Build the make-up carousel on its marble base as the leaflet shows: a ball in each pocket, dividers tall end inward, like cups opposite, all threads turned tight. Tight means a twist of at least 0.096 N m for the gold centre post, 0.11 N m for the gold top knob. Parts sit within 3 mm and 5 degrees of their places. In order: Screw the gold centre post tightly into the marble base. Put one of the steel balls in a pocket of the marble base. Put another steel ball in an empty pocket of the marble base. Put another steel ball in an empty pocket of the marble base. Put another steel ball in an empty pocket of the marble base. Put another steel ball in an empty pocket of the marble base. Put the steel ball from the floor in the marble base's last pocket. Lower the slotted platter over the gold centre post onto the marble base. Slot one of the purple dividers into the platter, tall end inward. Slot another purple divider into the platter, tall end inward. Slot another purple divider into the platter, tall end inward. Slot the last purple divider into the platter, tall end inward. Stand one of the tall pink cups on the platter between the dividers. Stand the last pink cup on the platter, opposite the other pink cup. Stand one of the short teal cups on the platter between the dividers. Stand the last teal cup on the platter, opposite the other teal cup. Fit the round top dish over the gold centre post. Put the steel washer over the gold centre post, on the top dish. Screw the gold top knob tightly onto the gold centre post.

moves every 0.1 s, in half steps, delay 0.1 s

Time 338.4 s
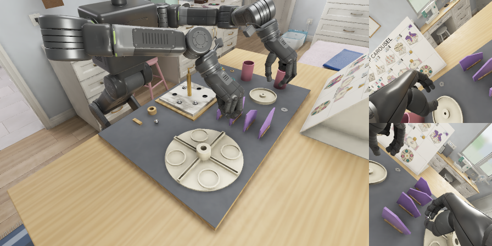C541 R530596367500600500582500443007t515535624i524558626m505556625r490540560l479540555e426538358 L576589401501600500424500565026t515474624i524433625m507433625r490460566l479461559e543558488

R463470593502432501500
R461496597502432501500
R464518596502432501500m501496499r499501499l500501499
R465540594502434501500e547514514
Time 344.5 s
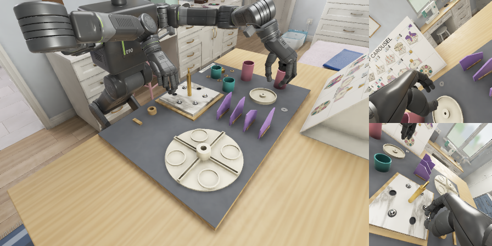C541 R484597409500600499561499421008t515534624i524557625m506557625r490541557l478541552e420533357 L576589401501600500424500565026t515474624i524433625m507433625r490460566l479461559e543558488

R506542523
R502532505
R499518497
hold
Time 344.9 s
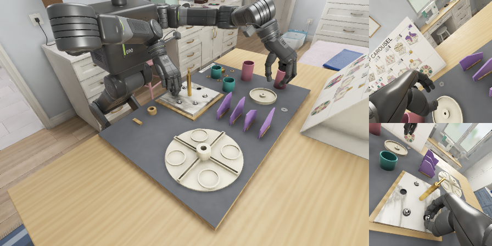C541 R486604414500600500557500418008t515534624i524557625m506557625r490543556l478542551e432534362 L576589401501600501424500565026t515474624i524433625m507433625r490460566l479461559e543558488

hold
hold
Rt500506499i499497499m500497499
R498502495t500501500i500501500m500499500
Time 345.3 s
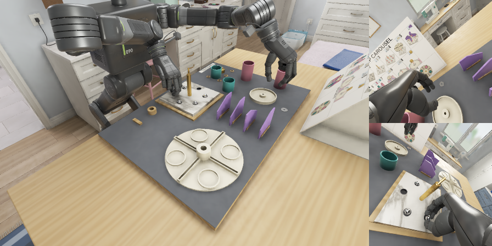C541 R486604414500600500557500418008t515534624i524557625m506557625r490543556l478542551e433535362 L576589401501600500424500565026t515474624i524433625m507433625r490460566l479461559e543558488

R498500495t500499500m500501500
R498498495t500499500i500502500m500502500
R497488492t500498500i500502500m500503500
R502478483t500497500i500503500m500503500
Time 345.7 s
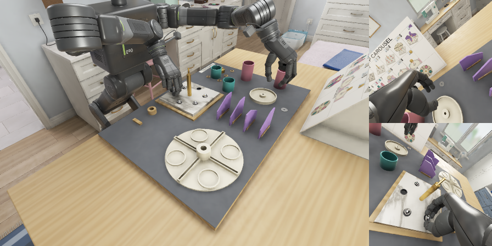C541 R486604414500600500557501418012t515532625i524559626m506559626r490543556l478542551e432535362 L576589401501600500424500565026t515474624i524433625m507433625r490460566l479461559e543559488

R510470458498494499500t500492500i500509500m500510500r500499504l501498502
R519470429500490500500t500487500i500514500m500514500l500499503
R527478400500484500500t500483500i500517500m500518500r500498507l501498506
R531488384500478500500t500484500i500516500m500516500l500499504
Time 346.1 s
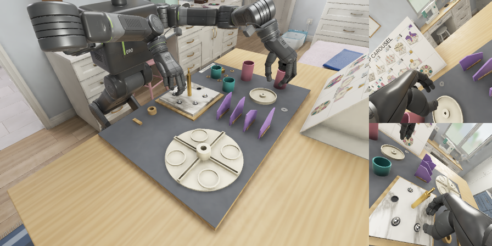C541 R489598406500600500560500420032t515523625i524570626m507570626r490542559l478541553e425533359 L576589401501600500424500565026t515474624i524433625m507433625r490460566l479461559e543558488

R535494375498474499500t500490500r500501503
R535496375498472499500r500500502l500500502
R536496377501472498500i499502500r500500502e489510495
R535498379501470498500r500499503e503506499
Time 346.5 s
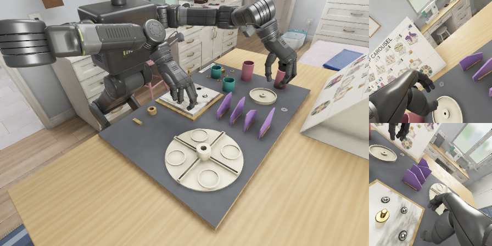C541 R496596382499600500573500432058t515510625i524583626m507583626r490541564l478540557e408538352 L576589401501600500424500565026t515474624i524433625m507433625r490460566l479461559e543558488

R536498377501470498500r500499501l500500501e514502503
R535498379498472499500r500499501e530504502
R537498380498474499500
R536496386501476498500l501500501
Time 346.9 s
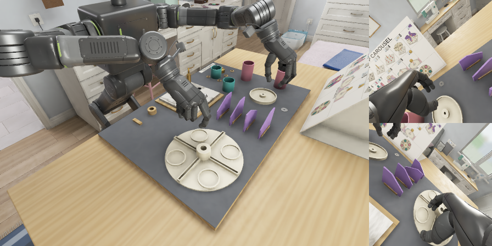C541 R503595361499600500584501446058t515510625i523583626m507583626r490540566l478540559e400542350 L576589401501600501424500565026t515474624i524433625m507433625r490460566l479461559e543559488

R528506402501482498500
R523512422501486498500l501499501
R516518450
R507520472
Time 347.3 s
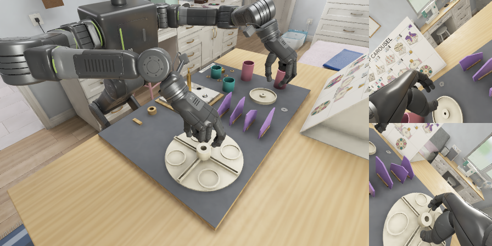C541 R509596340500600500591500458058t515510625i523583626m507583626r490540566l479539560e403546350 L576589401501600500424500565026t515474624i524433625m507433625r490460566l479461559e543558488

R503514490
R499508497498500499500
hold
hold
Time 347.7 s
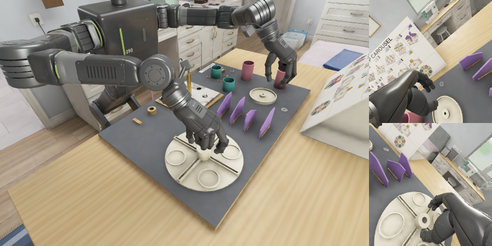C541 R510598338500600500591500458058t515510625i523583626m507583626r490540566l479539560e404548349 L576589401501600500424500565026t515474624i524433625m507433625r490460566l479461559e543558488

hold
Rt500504500i500495500m500495500
R498506499
R498514499t500504500m500494500
R497526501t500504500i500495500m500494500
